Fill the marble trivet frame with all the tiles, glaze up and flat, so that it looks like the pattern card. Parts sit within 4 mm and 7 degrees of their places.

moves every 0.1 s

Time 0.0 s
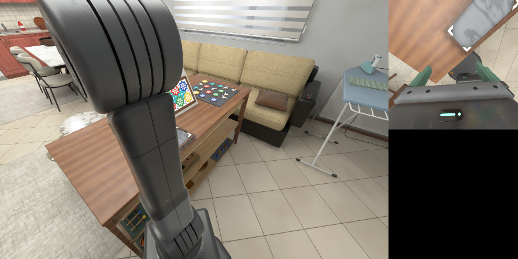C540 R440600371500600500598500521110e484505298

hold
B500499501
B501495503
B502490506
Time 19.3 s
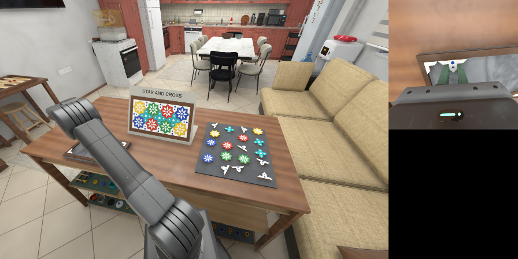C540 R355649412499600500598500478018e415562347

R502499499
hold
hold
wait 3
R503499499
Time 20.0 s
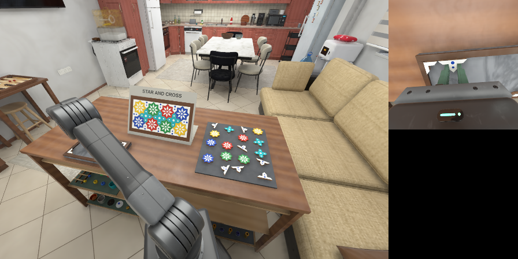C540 R356649412499600500598501478018e416561347

hold
hold
hold
R500499500
hold
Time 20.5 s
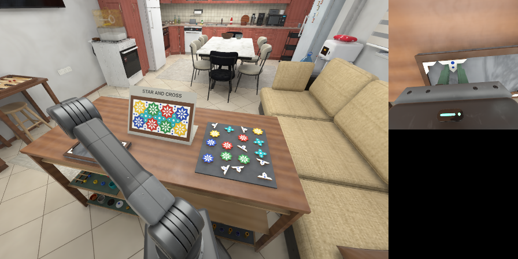C540 R356649412499600500598500478018e416561347

hold
R500499499
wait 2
R501499499500500500510
R501499500500500500508
hold
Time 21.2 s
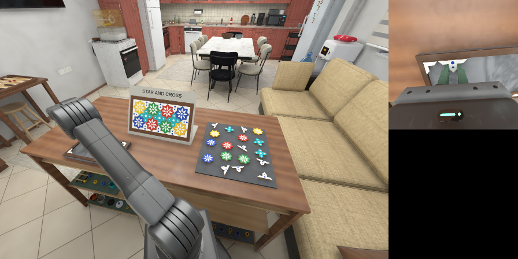C540 R356649412500600500598500478018e415561347

hold
R501499499
hold
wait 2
R501490499
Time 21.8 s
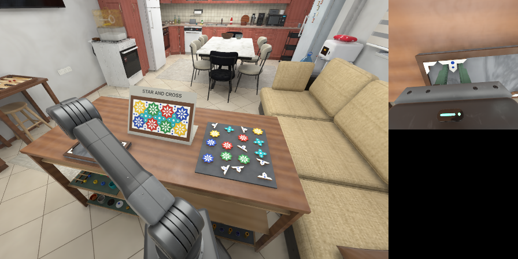C540 R356649412500600500598500478026e415561347

R502481499500500500508
R509476498
R519477495
R529480492500499500500
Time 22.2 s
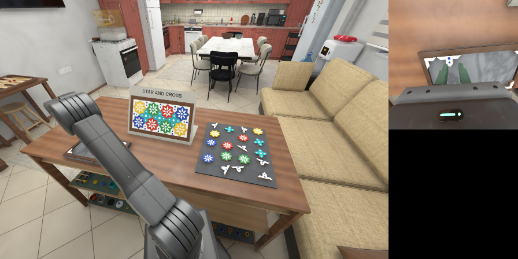C540 R359640411500600500598500478032e419554345

R537487490500498500500
R544493489500498500500
R549497488500498500500
R551498487500498500500
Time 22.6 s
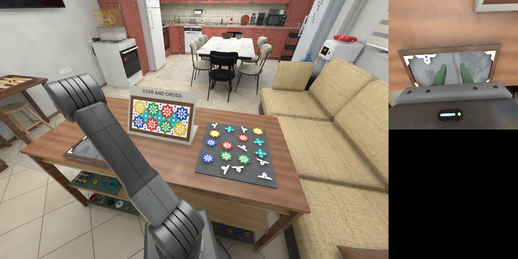C540 R378637406499600500598501481034e431539341

R551499487500498500500
R551499487
R551499487500498499500
R551499487
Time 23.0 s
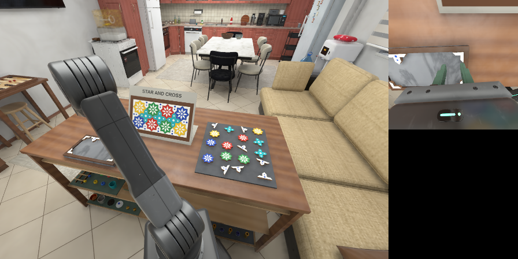C540 R400637401499600500599501484034e444528336

R551499486500498500500
R551499487
R551498487500499499500
R551499487500498499500
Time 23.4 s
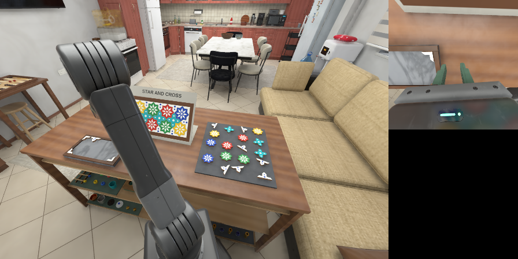C540 R422637395499600500599501486034e456520331

R551499486500498500500
R551499487500498500500
R551499487
R550499487500498499500
